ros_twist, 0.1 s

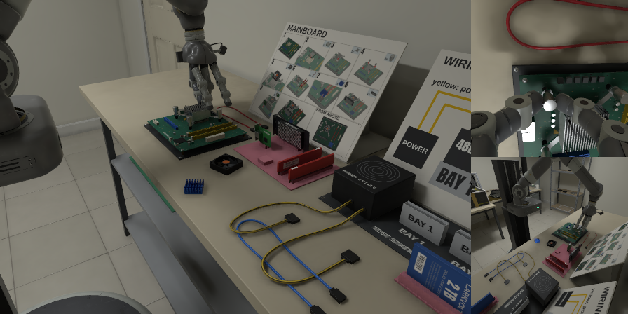R 598 226 59, 0 -17 -99, 0 -99 17, 11, tips 0 -19 176, 30 104 172, 0 15 178, -30 105 171. Camera 143 -760 434, 44 76 -47, 86 -51 -2

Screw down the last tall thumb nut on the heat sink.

twist: {linear: {x: -0.001, y: -0.004, z: -0.001}, angular: {x: 0.00, y: 0.00, z: 0.64}}
gripper: {position: 0.011}
thumb: {thumb_x: 0.000, thumb_y: -0.020, thumb_z: 0.000}
index: {index_x: 0.000, index_y: 0.000, index_z: 0.000}
middle: {middle_x: 0.000, middle_y: 0.022, middle_z: 0.000}
ring: {ring_x: 0.000, ring_y: 0.000, ring_z: 0.000}
